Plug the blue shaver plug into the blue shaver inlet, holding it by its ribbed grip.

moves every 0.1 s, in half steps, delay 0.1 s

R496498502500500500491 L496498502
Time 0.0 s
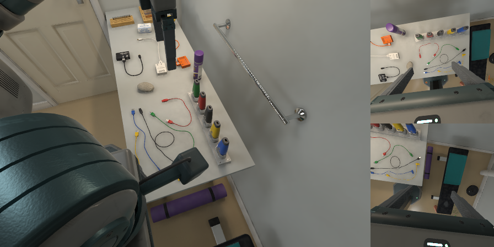C560 R480591250500600500531500405128e420512191 L483583358500600500531500405128e428538420

R496504506
R494516511500496500473
R490540524500492500500
R488568538500488500481
R485590552500486500500
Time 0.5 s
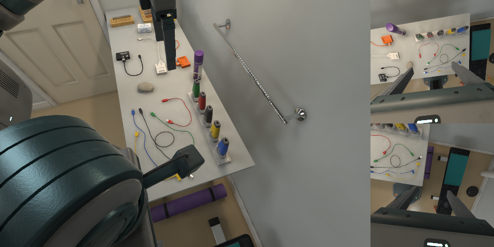C560 R479595252500600500534500406085e421512191 L483583358500600500531500405128e428538419

R482602560499484498481
R480606560501482497500
R478608561502482499480
R480610560502482499500
R480610562502482499497
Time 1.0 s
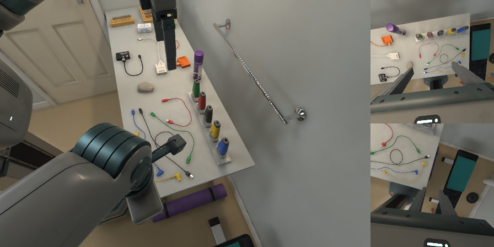C560 R476619265500600499545499411041e433514199 L483583358500600500531500405128e428537419

R480610562502482499500
R480610562502482499500
R479610563502480499500
R480610562502480499500
R480608562502482499500e579566575
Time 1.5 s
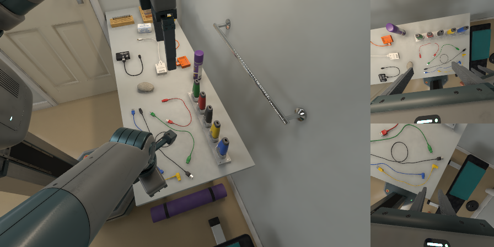C560 R472643278500600499557499418038e450520215 L483583358500600500531500405128e428537419

R482604560502482499500e573582561 L496498502
R484586550502486499500e558576550
R489562535501490497500
R494536522501494497500
hold
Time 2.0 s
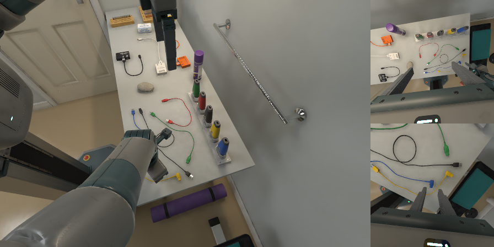C560 R469663288500600499566499425038e464534229 L483583358500600500531500405128e428538419

hold
R496498502502500499500
hold
R498498501500500500497
R498508501500500500500
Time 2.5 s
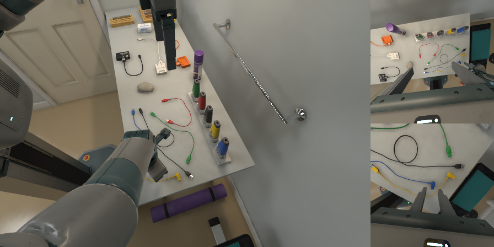C560 R469664289500600500567500425038e465535230 L483583358500600500531500405128e428537419

R497524499500500500492
R496536500
R497540499
R498534501
R498524501
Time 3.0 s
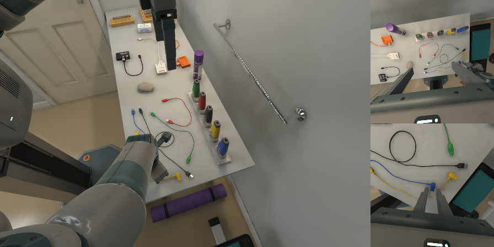C560 R469670289500600500567500425027e467539231 L483583358500600500531500405128e428538419

R496514502
R496506502500500500497
hold
hold
hold
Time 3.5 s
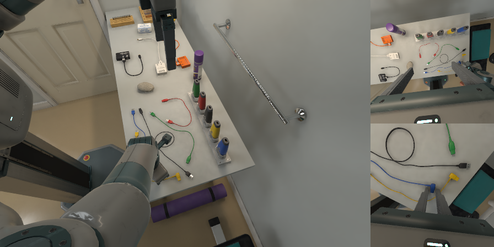C560 R469673289500600500567500425024e469542232 L483583358500600500531500405128e428537419

R496500502502500499486
hold
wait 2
R498500501500500500496
R498500501500500500505
hold
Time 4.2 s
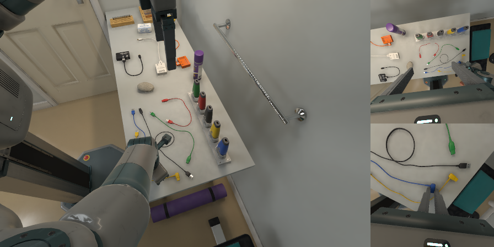C560 R469673289500600501567500426014e468542232 L483583358500600500531500405128e428538419

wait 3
R496488502 L500502494497502497493e500498500
R498476501502500499500 L504506483495506493476e500498500
R501450502506500493500 L510512466489514489500e503508501
R505430502510500487500 L515516448484520483484
R515420505518498480500 L521522435481524480500
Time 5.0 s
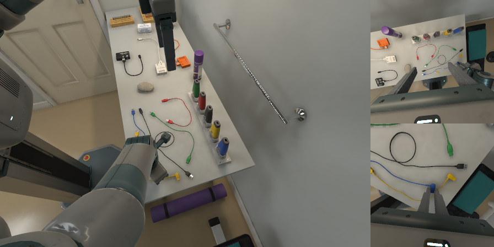C560 R470668289502600503567500426014e467539230 L484585354504600496526495404090e428537420

R526420504524498475500 L522524428477528477484
R538424504527498471500 L523528425477528477500
R546428502529498471500 L525526425477528475483
R551430503530496468500 L525526425477528475500
R550430501530496468500 L523526425476528478484e513554499
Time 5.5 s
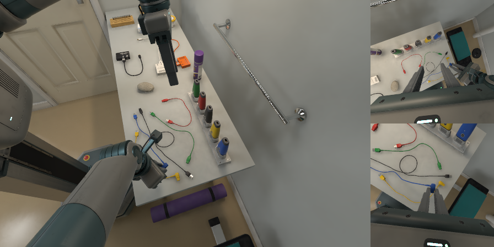C560 R476653289519596519568501427014e456534211 L489590339517597480506479402055e430546420

R548430502530498468500 L522524424476528478500e512554497
R550428501530498468500 L520524424477528475491
R548428502530498468500 L520524424477528475500
R550428501530498468500 L521524426477528475500
R548426502530498468500 L520522424475530476500
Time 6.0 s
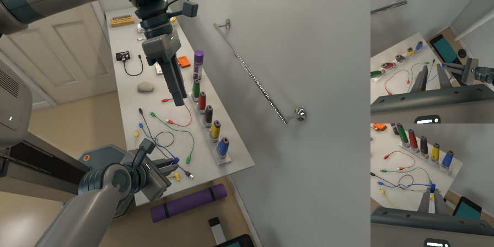C560 R488636290541581542570501429014e441542190 L496597321527586457478463410030e433557420

R549426499530498468500 L520522424477530475500
R548424500530498468500 L520522424477528477500
R547426498530498468500 L519522427477528477500
R539434499525498472500 L518520430477526477500e506568474
R532444498520498476500 L516520435478524479500
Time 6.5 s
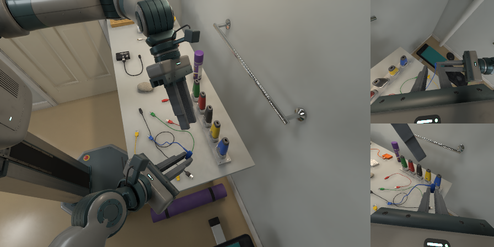C560 R500621289557558559572501430014e429555177 L501602304529572437452455425030e435573415

R520462500515498483500 L512514450482518484500
R509478501 L506510467488512488500
R503490501505500496500 L501502482492506492500
hold
hold
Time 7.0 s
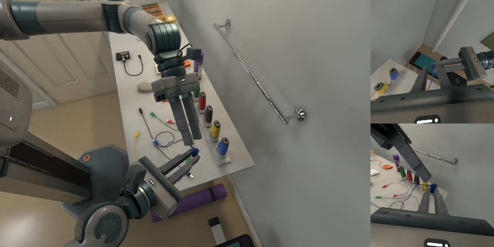C560 R504615289561547564572500431014e424561173 L503605295528563427439453436030e436583411

hold
L497498503500500500500
hold
R494496502
hold
R494494502
